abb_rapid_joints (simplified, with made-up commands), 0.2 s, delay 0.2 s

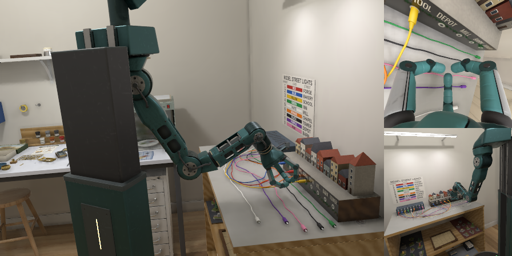R joints 57 21 99 18 -87 91, 351 -454 71, -5 -61 -79, -90 -31 30, 14, tips 0 -15 136, 13 8 137, -14 8 137. Torso joints 666. Base. Camera -766 -664 572, 85 47 -24, 47 -88 -7
MoveAbsJ [56.8,21.1,98.6,17.8,-86.6,91.4], v10, fine, tool0;
g_MoveTo 14.3;
Set_thumb [0.0,-14.9,136.0];
Set_index [13.5,7.8,136.6];
Set_middle [-13.7,7.9,136.7];
Set_torso [666.0];
Set_base [0.0,0.0,0.0];

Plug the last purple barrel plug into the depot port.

MoveAbsJ [57.0,19.3,101.7,2.8,-84.5,115.0], v300, fine, tool0;
g_MoveTo 14.4;
Set_thumb [0.0,-15.3,136.3];
Set_index [13.5,8.2,136.7];
Set_middle [-14.1,8.2,136.2];
